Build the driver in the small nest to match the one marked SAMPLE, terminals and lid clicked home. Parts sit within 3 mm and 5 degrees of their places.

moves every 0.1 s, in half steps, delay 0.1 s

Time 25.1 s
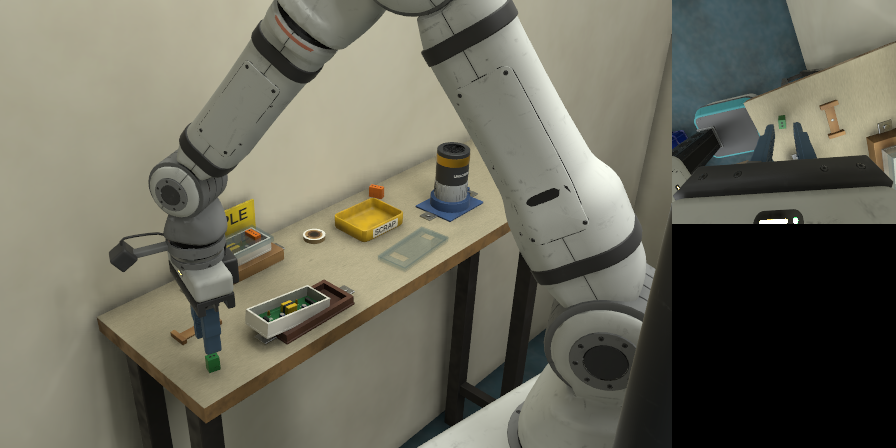C530 R459656435500600500451500587026e520531413

hold
hold
R503506499
R503514499500498500500
R504522497
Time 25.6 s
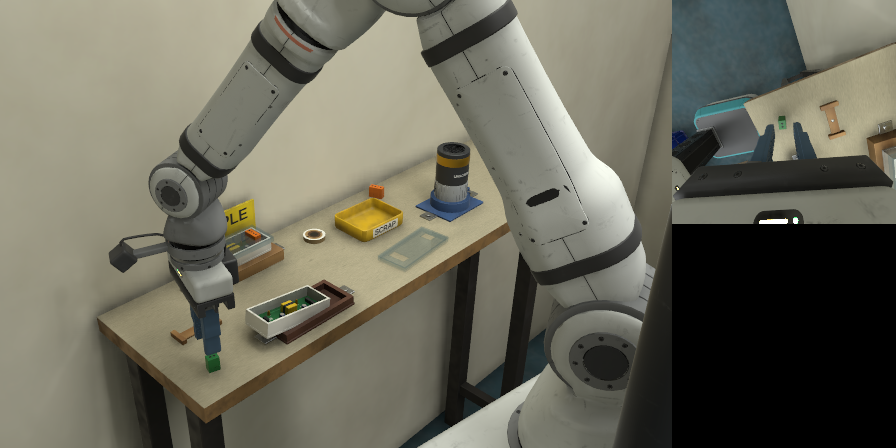C530 R459657435499600500451500587026e520531413

R504526497
R503522499500498500500
R502514501
R500506500
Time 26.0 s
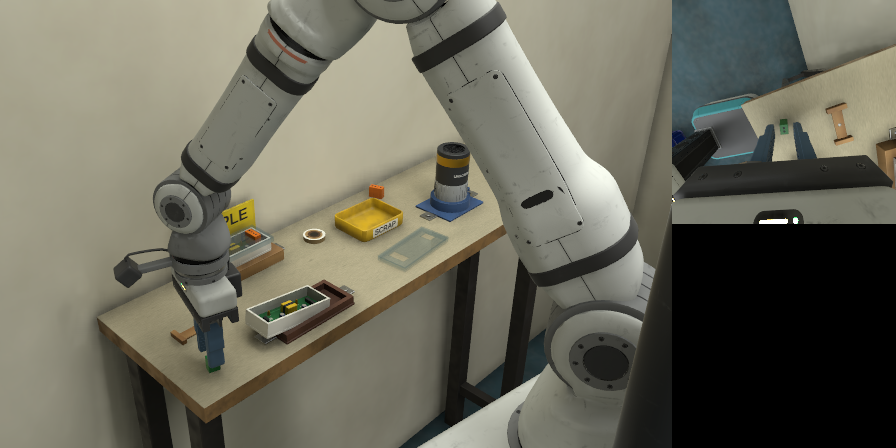C530 R460662435500600500449500586026e517532414

R500502500
hold
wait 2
R500500500500500500474
hold
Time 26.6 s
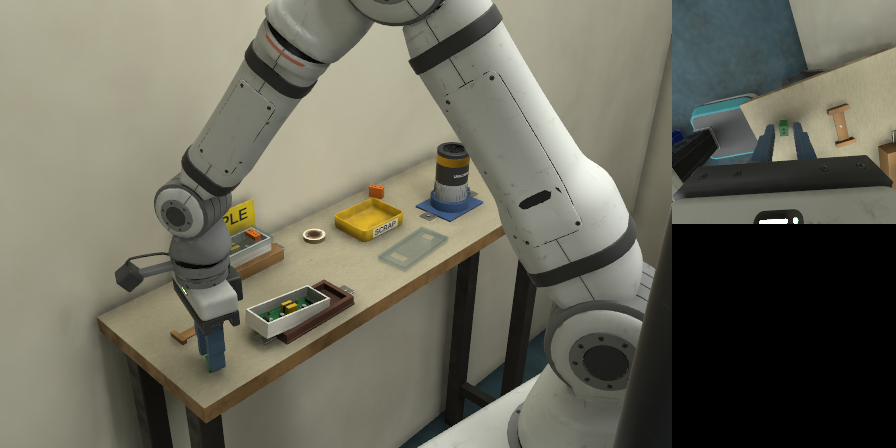C530 R460663435500600500449500586026e517533414

hold
hold
hold
hold
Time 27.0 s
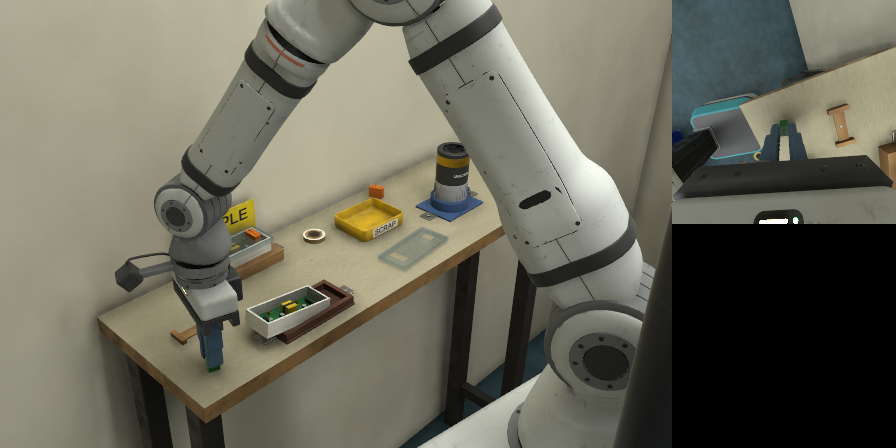C530 R460663435500600500449500586011e517533414

R500492500
R500480500
R504460505500510500500
R515438513500524500500
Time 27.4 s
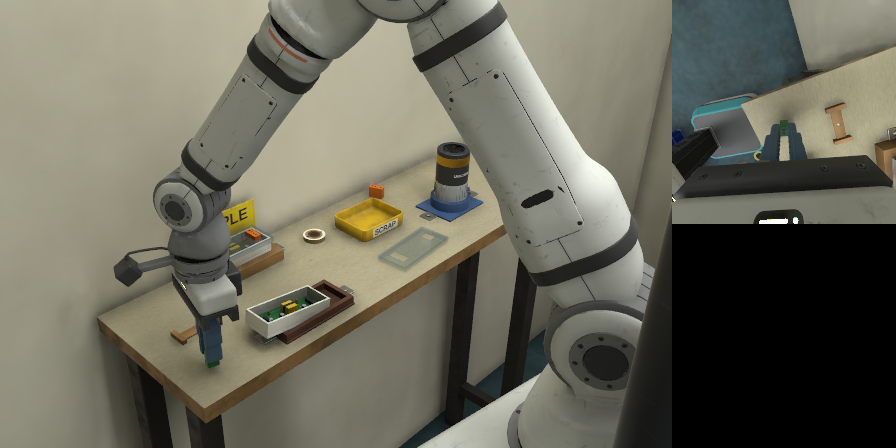C530 R460660435500600500450500586011e518532414

R525436525500540500500
R531456534501554498500
R534480538499562497500
R537494539500564500500
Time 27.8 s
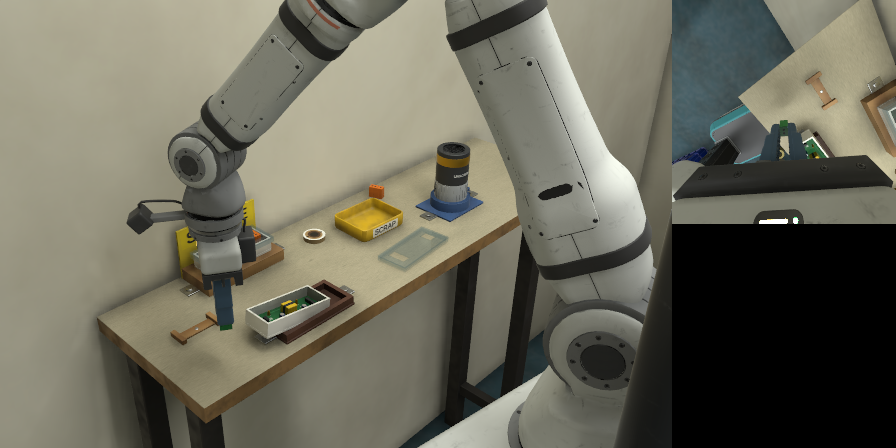C530 R465649440500600500480500598011e527527413

R537498539500564500500
R537500539500564500500
R536500539501564498500
R538500538501564498500
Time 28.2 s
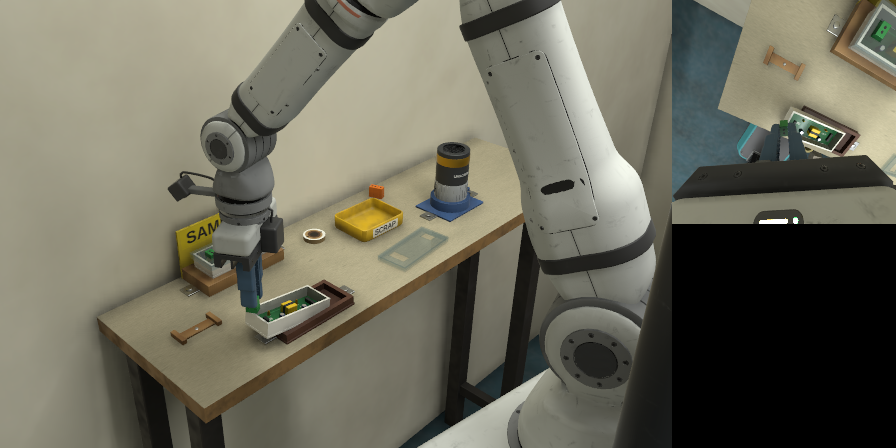C530 R473649449500600500528500596011e531526416

R535502536500560500500
R531506534500554500500
R523514524501540498500
R513524514503522499500
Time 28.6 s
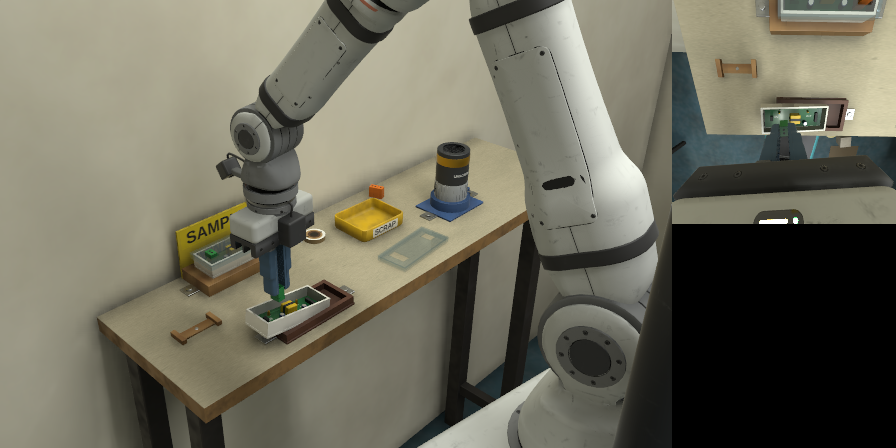C530 R480650456500600499565500576011e534525419

R504528505502508501500
R502524501
R500516500
R500512500
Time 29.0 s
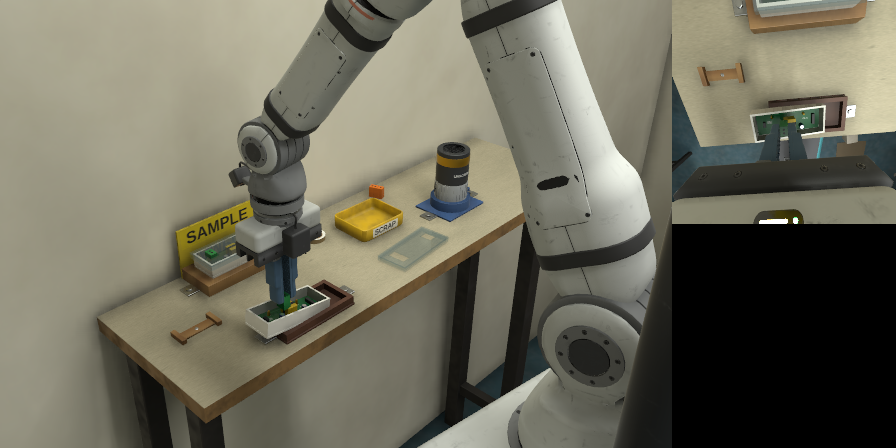C530 R481654457500600500570500572011e533526421

hold
R500514500
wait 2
R500502500
R497488496
R483476481500500500500
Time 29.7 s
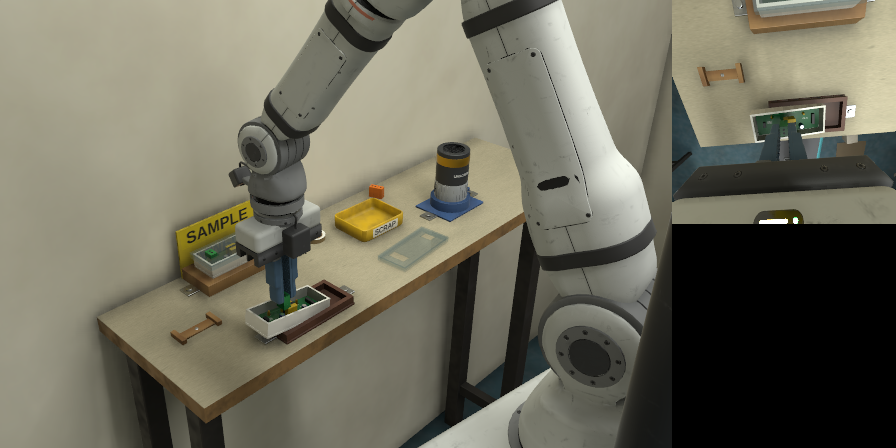C530 R481654457500600500570500572011e533526421

R466468462
R447484447
R443504442
R459530459
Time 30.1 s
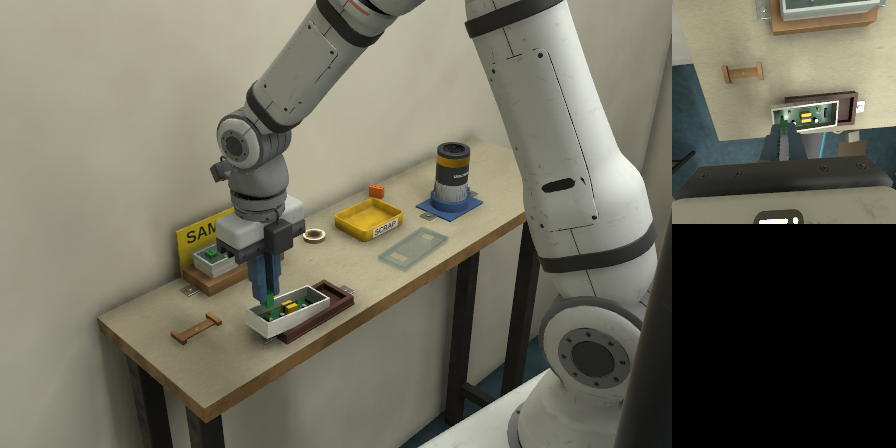C530 R475649450500600500570500571011e532526417

R481546480
R494540494
R498524499
R501510498
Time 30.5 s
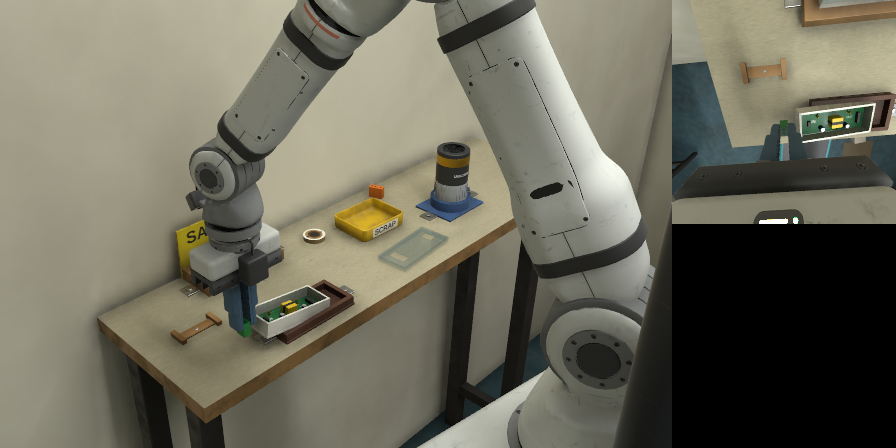C530 R469657445500600500570500572011e525529417

R502504501
R502502501
hold
hold
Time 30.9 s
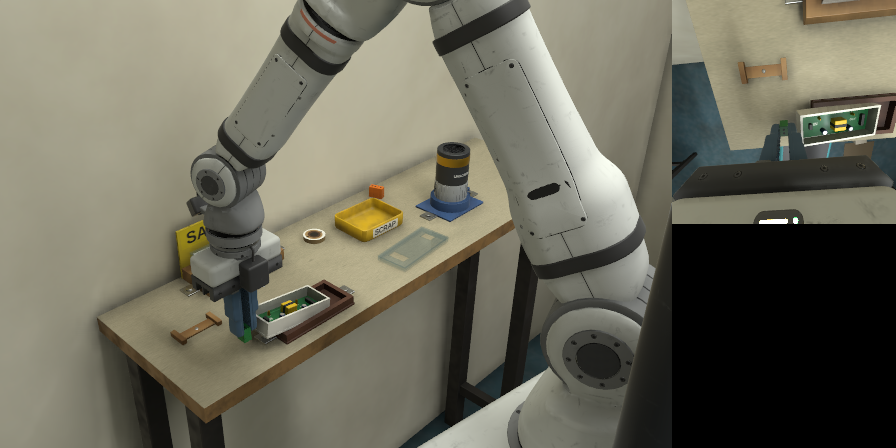C530 R469659445500600500570500572011e524529418

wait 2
R504500505
R508500507
R508500507
R508498507
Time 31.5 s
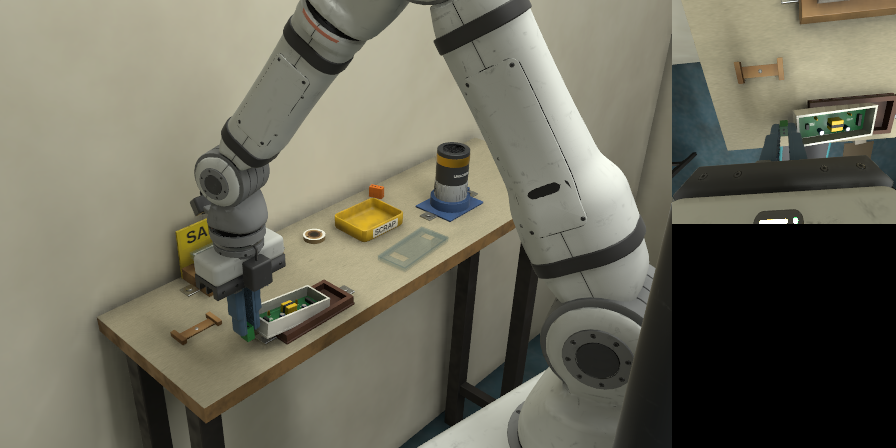C530 R470659446500600500570500572011e524529418

R507498508
R507500508
R507500508
R509500508
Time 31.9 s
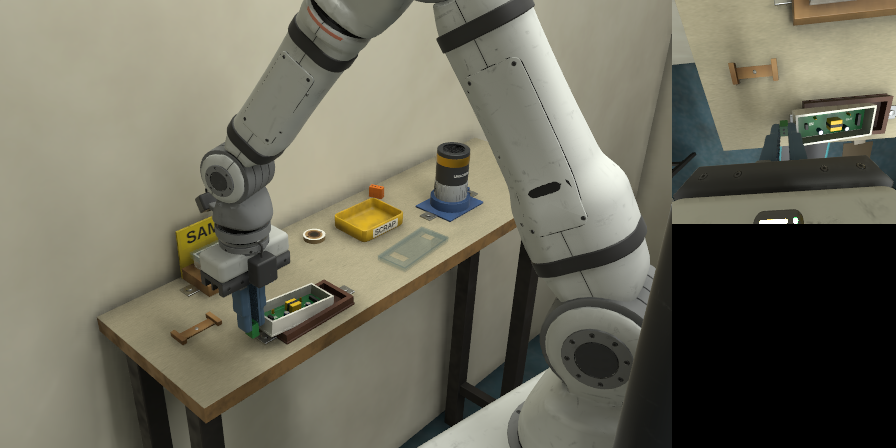C530 R471658447500600500570500572011e525529419

R509500508
R507500508
R507500508
R508500507
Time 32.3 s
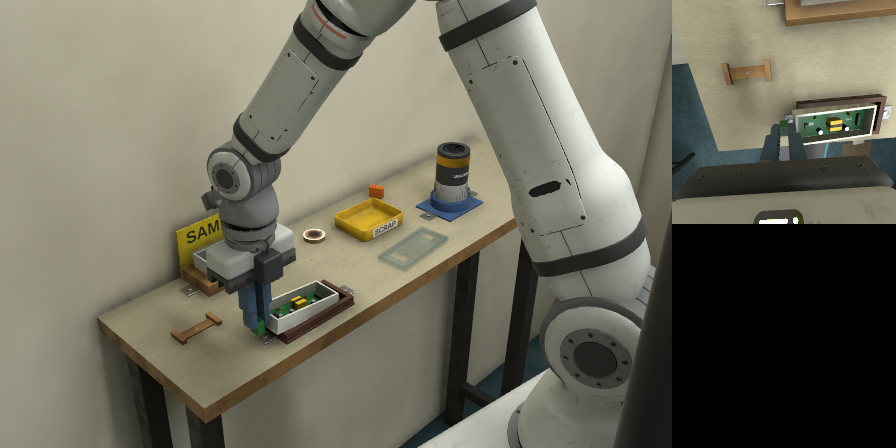C530 R473658449500600500570500571011e526529419

R508500507
R508500507
R508500509
R508500509
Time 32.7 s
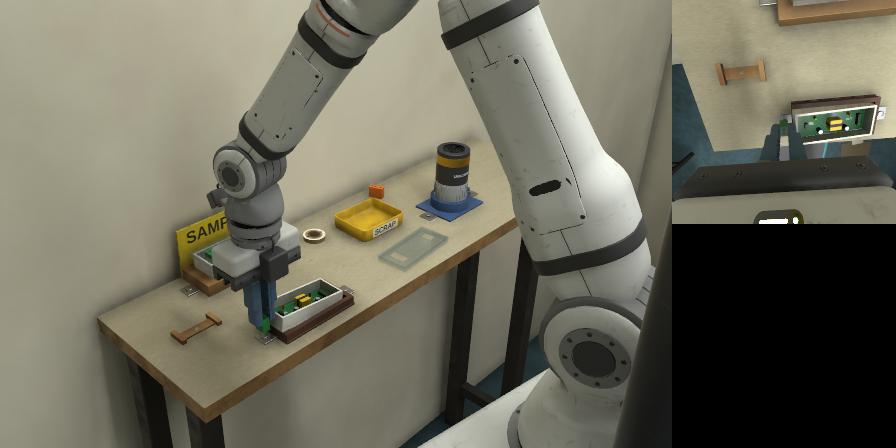C530 R475659451500600500570500572011e527529420

R508500507
R504498505
hold
hold
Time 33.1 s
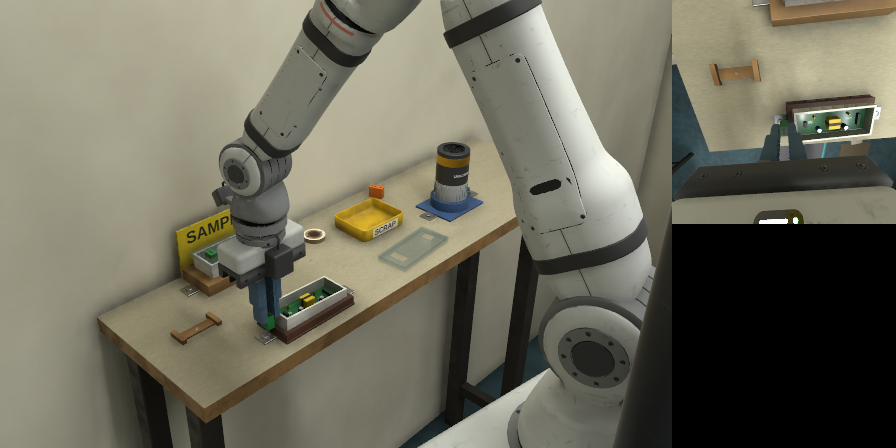C530 R476658452500600500570500572011e527529421

hold
R500500500
R498502499
hold
R497502496
hold
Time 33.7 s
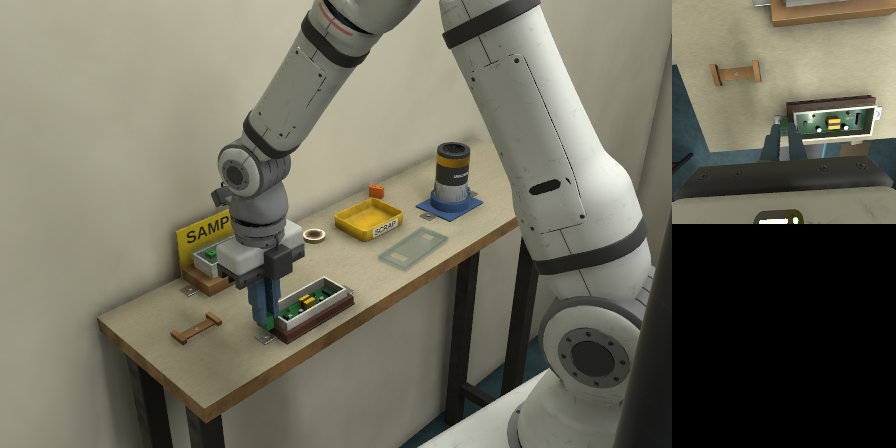C530 R476659452500600500570500572011e527529421

R499500497
R498500499
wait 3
R500490500
R502480501
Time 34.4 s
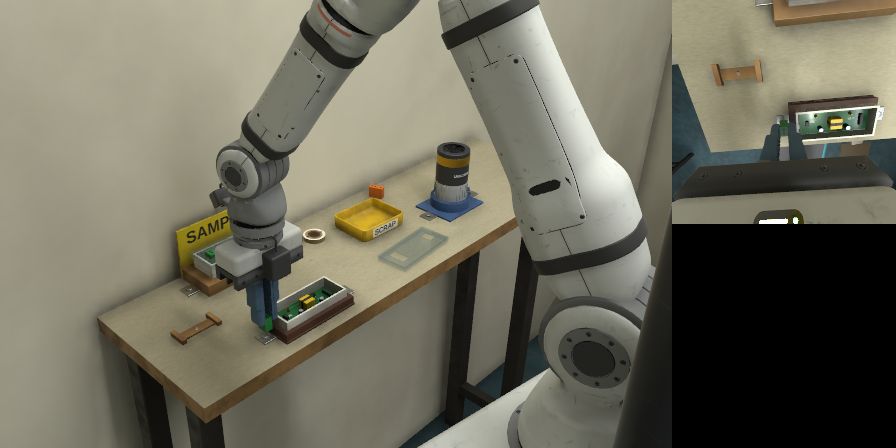C530 R475659451500600500570500572011e527529421

R512470511
R524468523
R530484528
R528504527
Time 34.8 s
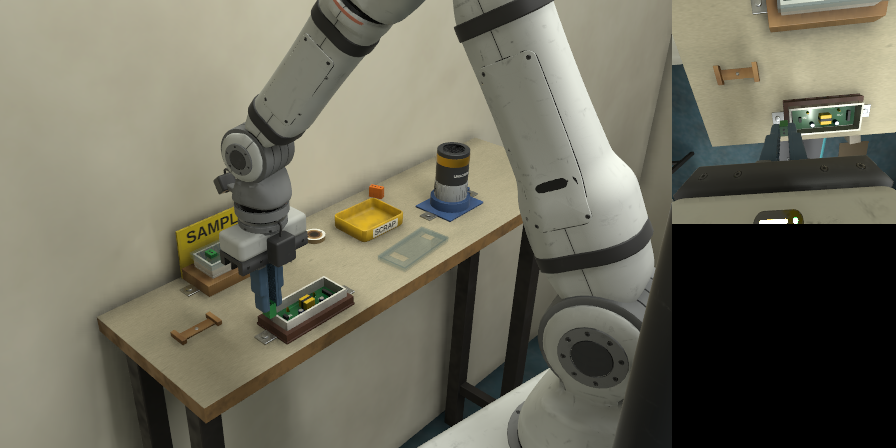C530 R478654454500600500570500572011e531526419

R518514517
R508514507
R502508501
hold
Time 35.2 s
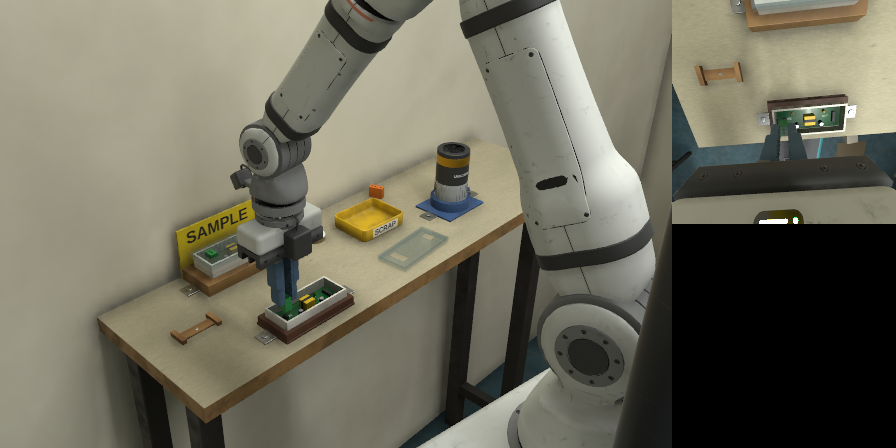C530 R482655457500600500570500572011e532527422

R500500500
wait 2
R500502500
R502506501
R502510501
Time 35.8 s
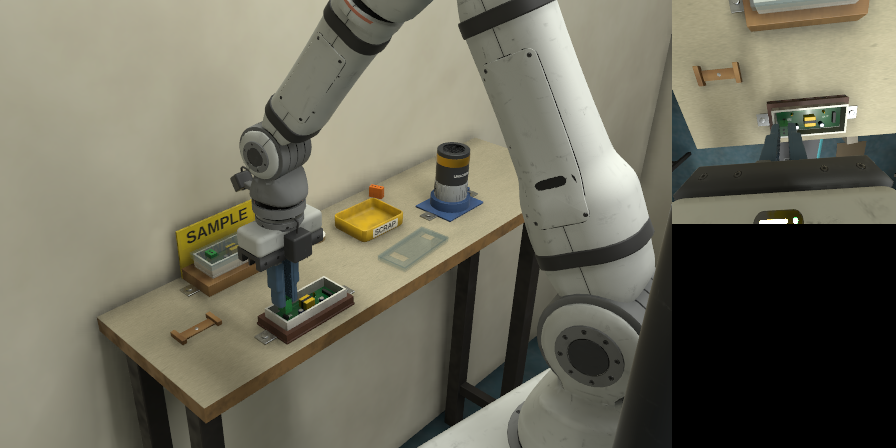C530 R482656458500600500570500572011e532527422

R500510500
R500510500
R500510500
R500510500
